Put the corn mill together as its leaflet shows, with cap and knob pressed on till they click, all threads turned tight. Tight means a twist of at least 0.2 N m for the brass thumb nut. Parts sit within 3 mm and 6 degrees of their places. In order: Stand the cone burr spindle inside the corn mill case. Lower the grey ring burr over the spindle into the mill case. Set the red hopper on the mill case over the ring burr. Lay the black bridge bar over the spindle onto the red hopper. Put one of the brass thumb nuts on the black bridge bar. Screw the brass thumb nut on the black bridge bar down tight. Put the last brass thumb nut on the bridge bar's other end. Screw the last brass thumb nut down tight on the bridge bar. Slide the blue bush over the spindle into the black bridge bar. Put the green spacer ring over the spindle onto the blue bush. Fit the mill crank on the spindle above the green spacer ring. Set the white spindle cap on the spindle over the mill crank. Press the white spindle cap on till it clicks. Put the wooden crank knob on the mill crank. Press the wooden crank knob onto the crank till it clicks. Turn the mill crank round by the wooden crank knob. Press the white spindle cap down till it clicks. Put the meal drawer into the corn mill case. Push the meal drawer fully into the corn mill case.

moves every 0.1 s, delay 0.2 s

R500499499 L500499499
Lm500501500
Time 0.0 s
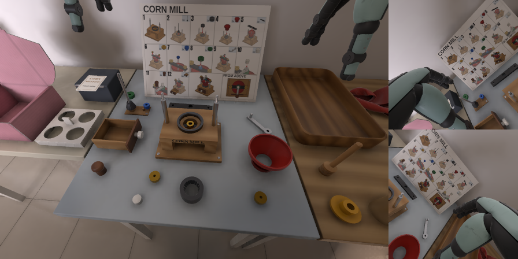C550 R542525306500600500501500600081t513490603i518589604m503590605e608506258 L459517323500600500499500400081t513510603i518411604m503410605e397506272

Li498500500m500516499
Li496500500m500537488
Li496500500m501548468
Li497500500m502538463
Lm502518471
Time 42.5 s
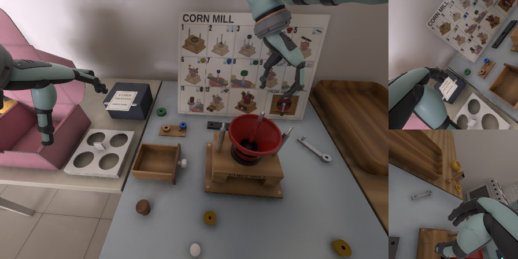C550 R542558329488599489568500427042t513512605i520567605m505566605e561505285 L447549302500600500473500404081t513525595i518396595m503396596e373524253

R490519502499518502500
R490519503499517502500
R490519503499517502500
R490519504500518503500
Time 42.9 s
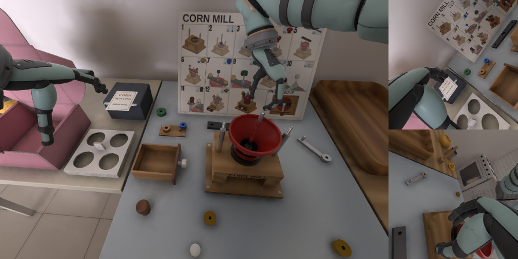C550 R537567331483598491546499411042t513512605i520567605m505566605e561514290 L447549302500600500473500404081t513525595i518396595m503396596e373524253

R491519504500518503500
R491519504500518502500
R491519504500518502500
R491518505500518503500
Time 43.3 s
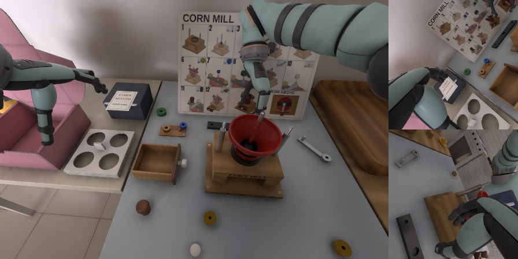C550 R532576334478598495520500402042t513512605i520567605m505566605e563525293 L447549302500600500473500404081t513525595i518396595m503396596e373524253

R491518504500518503500
R493516503500515502500
R496512501500511501500
R498506499501507501500
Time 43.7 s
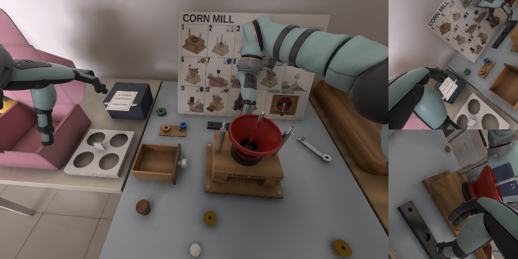C550 R527585337475597501494500400042t513512605i520567605m505566605e566534294 L447549302500600500473500404081t513525595i518396595m503396596e373524253

hold
hold
R501498498
hold
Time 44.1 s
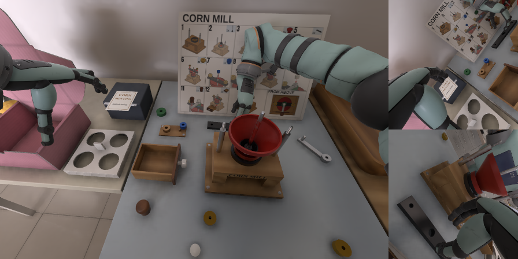C550 R527587338474597503488500401042t513512605i520567605m505566605e568536294 L447549302500600500473500404081t513525595i518396595m503396596e373524253

R501500498
R501507497
R501514497
R502518497
R502518497
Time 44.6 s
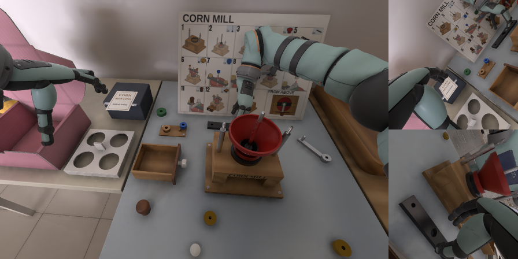C550 R527590338474597503488500401042t513512605i520567605m505566605e568538295 L447549302500600500473500404081t513525595i518396595m503396596e373524253

R501513497
R500506497
R500502498
hold
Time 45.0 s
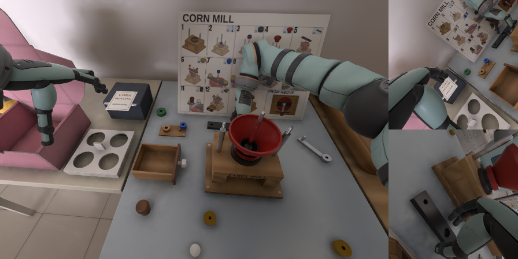C550 R527596337474597503488500401042t513512605i520567605m505566605e569542295 L447549302500600500473500404081t513525595i518396595m503396596e373524253

hold
Rt500504500i500498500m500497500
Rt500506500i500495500m500495500
Rt500506500m500495500
Rt500505500m500495500
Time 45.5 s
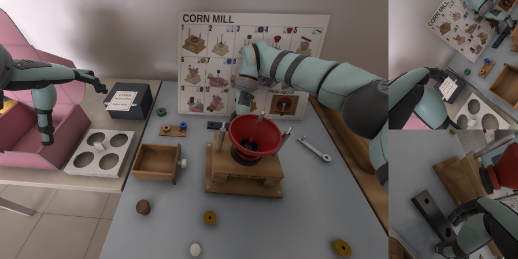C550 R527597337474597503488500401038t513514605i520566605m505564605e568542295 L447549302500600500473500404081t513525595i518396595m503396596e373524253

Rt500505500i500496500m500495500
Rt500505500i500496500m500495500
Rt500505500i500496500m500495500
Rt500505500i500496500m500495500
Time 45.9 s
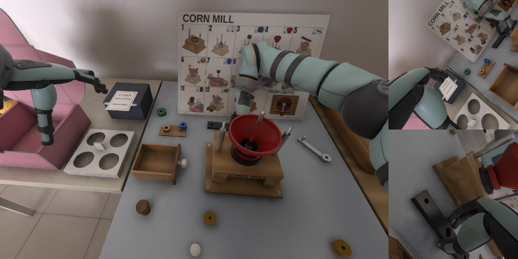C550 R527597337474597503488500401027t513520605i520561605m505558605e568542295 L447549302500600500473500404081t513525595i518396595m503396596e373524253

Rt500500499i500496501m500500499
Ri500496500m500500499
Ri500495500
Ri500493500
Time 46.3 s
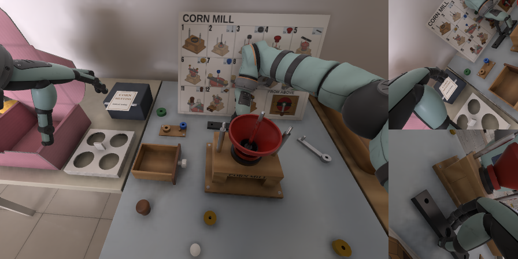C550 R527597337474597503488500401024t513520605i520558606m505557605e568542295 L447549302500600500473500404081t513525595i518396595m503396596e373524253

Rt500505500i500497500m500499500
Rt501511498i500495498m500496499
Rt501518496i499493497m500493498
Ri499492497
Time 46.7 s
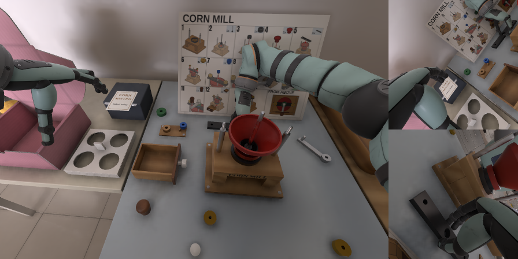C550 R527596337474597503488500401023t513521604i520556606m505556605e568542295 L447549302500600500473500404081t513525595i518396595m503396596e373524253

R501497498i499491498m500493498
R501485498
R500471497500499500500t502513496i499492498m500494498
R500459494t502511497i499493498m500497499
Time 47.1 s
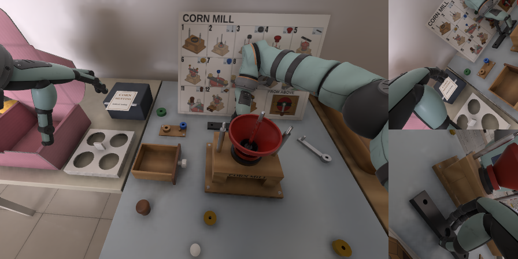C550 R527594337474597503488500401020t512523604i520556606m506555605e569540294 L447549302500600500473500404081t513525595i518396595m503396596e373524253

R501451491i499492498m499496499
R501448488t502513496m499495498
R501449484499499500500t502515496i498490497
R501451480m500494498
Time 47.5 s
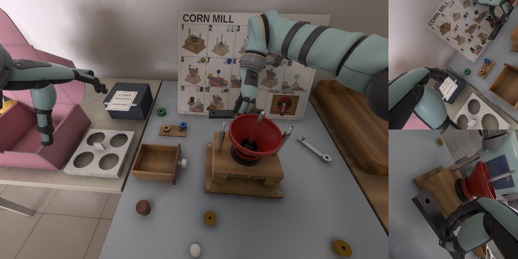C550 R527574335474597503489500401020t513523604i520556606m505555605e571529292 L447549302500600500473500404081t513525595i518396595m503396596e373524253

R500453477
R500455472500499500500
R501457468
R501461465499499500500t500509497i500495499m500496499
